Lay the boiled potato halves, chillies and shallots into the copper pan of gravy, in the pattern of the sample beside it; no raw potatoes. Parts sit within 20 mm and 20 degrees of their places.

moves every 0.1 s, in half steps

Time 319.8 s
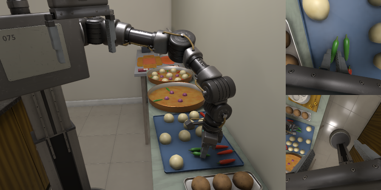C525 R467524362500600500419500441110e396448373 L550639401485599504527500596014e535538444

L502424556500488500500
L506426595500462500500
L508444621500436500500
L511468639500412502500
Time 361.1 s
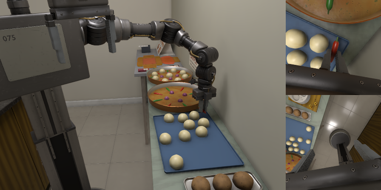C525 R467524361500600500419500441110e396448373 L571633475501600500596499527014e532533511

L449452541498442500500
L449468545500416502500
L457476541500404502500
L466484538500396502500
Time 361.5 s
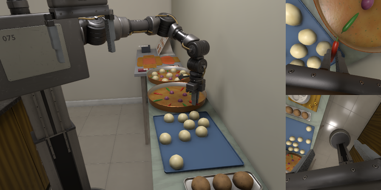C525 R467524362500600500419500441110e396448373 L561625484501600500567499574014e527526522

L474488536500396500500
L478492535500396500500
L480492533500396500500
L482494533500394500500
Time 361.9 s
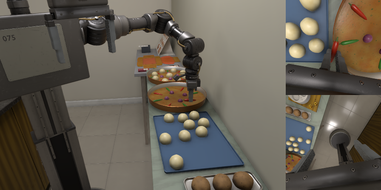C525 R467524362500600500419500441110e396448373 L557624489501600501514499599014e523522528

L486496531500394500500
L490498531500396500500
L494498530498396500500
Re502500500 L498498528500394500500e487496517
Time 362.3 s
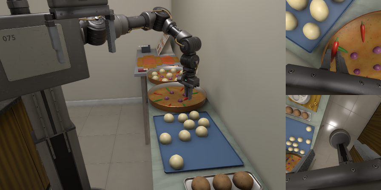C525 R467524362500600500419500441110e396448373 L555623496500600500440500580014e520519532

L500498524500396500500
L502500524500396500500
L502502530500396500500
L506504532500396500500
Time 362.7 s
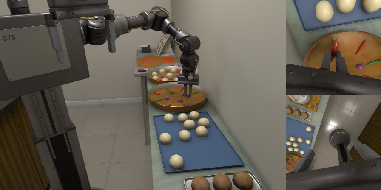C525 R467524362500600500419500441110e396448373 L556623500500600500405500533014e519519534

L510504533500394500500
L514506535500394500500
L518508535500396500500
L522512537500396500500
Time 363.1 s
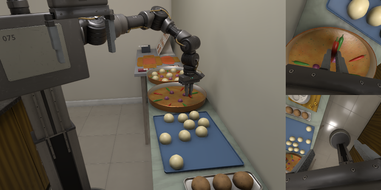C525 R467524362500600500419500441110e396448373 L559625508500600500410500457014e518518535

L528516540500398500500e504514498
L539524545500408498500
L547534549500424500500
L551546547500452500500
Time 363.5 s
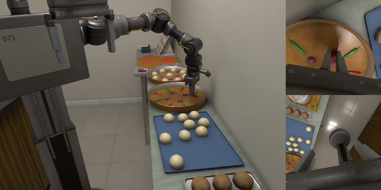C525 R467524362500600500419500441110e396448373 L566630517499600500447499415014e520521533

L546552535
L533550520502496498500
L515540509
L504526502
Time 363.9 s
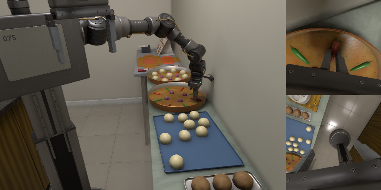C525 R467524362500600500419500441110e396448373 L572639520500600500452500413014e525527526

L498514502500500500512
L498506500
hold
hold
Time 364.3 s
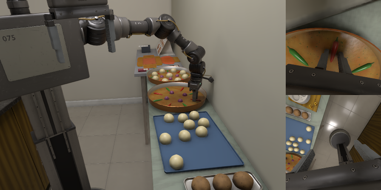C525 R467524362500600500419500441110e396448373 L572641520499600500452500412026e525528524

hold
hold
hold
L498486500
L498470498
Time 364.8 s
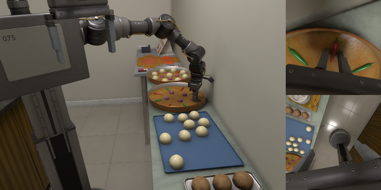C525 R467524362500600500419500441110e396448373 L572640520499600500452500413026e525528525

L497448486
L494436466500502500540
L488434429500510500540
L483444397500520500540
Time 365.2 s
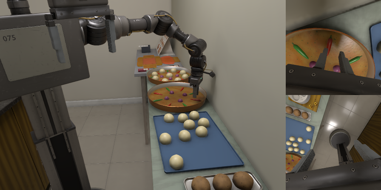C525 R467524362500600500419500441110e396448373 L571629514500600500450500414039e523524529

L478462372500530500532
L479480362500536500500
L479494358500540500500
L479504360500542502500
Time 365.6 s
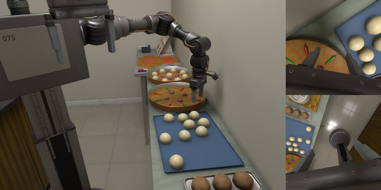C525 R467524362500600500419500441110e396448373 L567624489500600500432501427071e526525524

L479508362500542502500
L479510362498542500500e539524420
L477510358498542500500e538522410
L477510360500538500500e536520400
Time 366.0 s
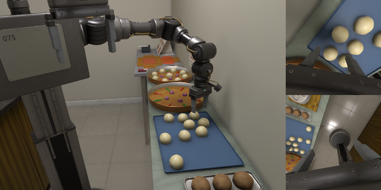C525 R467524362500600500419500441110e396448373 L563626463500600500414500448071e533530509

L480508372500532500500
L483506389500524500500
L487504419500516500500
L491502447500510500500
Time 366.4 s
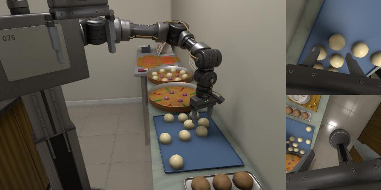C525 R467524361500600500419500441110e396448373 L559627441500600500407500464071e538534492

L496500476
hold
hold
hold
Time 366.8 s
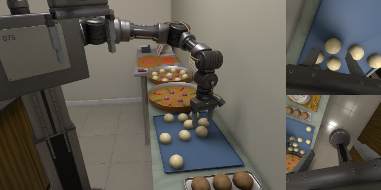C525 R467524362500600500419500441110e396448373 L559627438500600500406500466071e538534489

hold
L502510500
L502524502
L502542502
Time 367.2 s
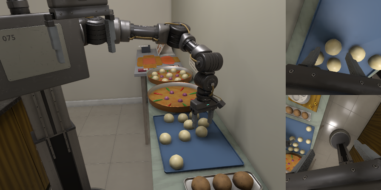C525 R467524362500600500419500441110e396448373 L559630438500600500406500466071e538535489

L502554502
L500552500500498500500
L500540500500498500497
L500526498
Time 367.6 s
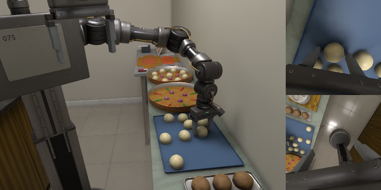C525 R467524362500600500419500441110e396448373 L560639438500600500406500465068e538539486

L498516500
L498506500500500498497
hold
L500500500500500500497
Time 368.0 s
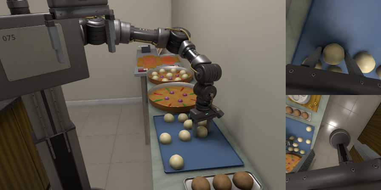C525 R467524362500600500419500441110e396448373 L559641438500600500406500465062e538541486

hold
L500500500500500500497
hold
L500498500500500500497
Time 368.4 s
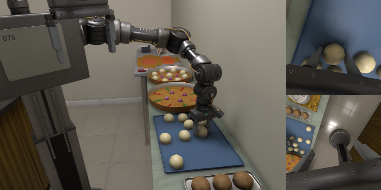C525 R467524362500600500419500441110e396448373 L559641438500600500406500465056e538541486

hold
L500500500500500500497
hold
hold
L498500500500500500497
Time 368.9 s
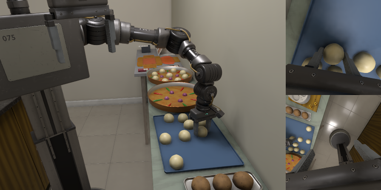C525 R467524362500600500419500441110e396448373 L559641438500600500406500465053e538541486

L498492500
L500480500
L501456512
L502434534500502500500
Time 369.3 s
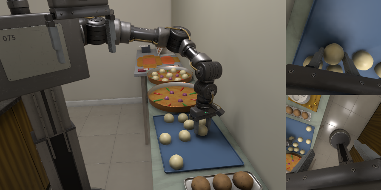C525 R467524361500600500419500441110e396448373 L560637439500600500406500465051e538539487

L504424566500510500500
L508430601498522500500
L508452627500534500500
L511474639500542500500
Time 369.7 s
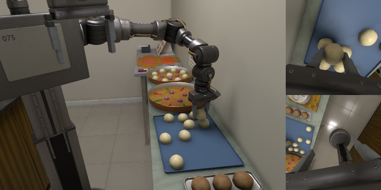C525 R467524361500600500419500441110e396448373 L561625456500600500403500477051e535531505

L511488643500548500500
L511496643500552500500
L511502643500552500500
L509510641500550500500
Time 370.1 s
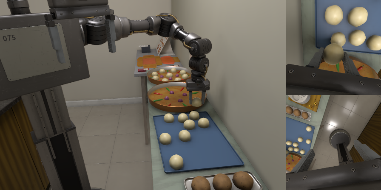C525 R467524362500600500419500441110e396448373 L563623483500600499400500510051e527525523

L509520635500542500500
L510536625502534500500
L508548597502522500500
L506558559
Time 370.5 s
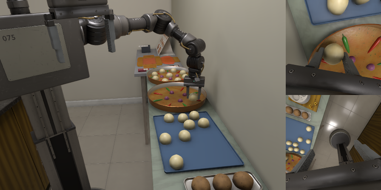C525 R467524362500600500419500441110e396448373 L565630506499600500405500532051e522523530

L502554524500504498500
L500546506
L498532500
L498520500
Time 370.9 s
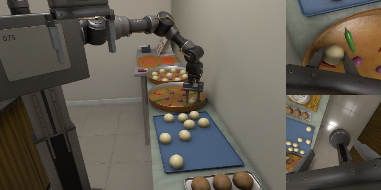C525 R467524362500600500419500441110e396448373 L565638510500600500406500534051e524526527

L498512500500500500514
hold
hold
hold
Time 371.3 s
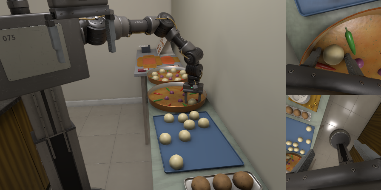C525 R467524362500600500419500441110e396448373 L565641510500600500406500534065e524526526

hold
L500500500
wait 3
L498486500
L498470498
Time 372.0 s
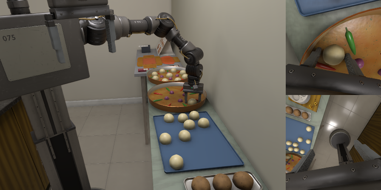C525 R467524362500600500419500441110e396448373 L565640510500600500406500534065e524526526

L498446494
L495432480500502500504
L491428449498506496500e482484525
Re498504504 L486438413496512494500e489494515
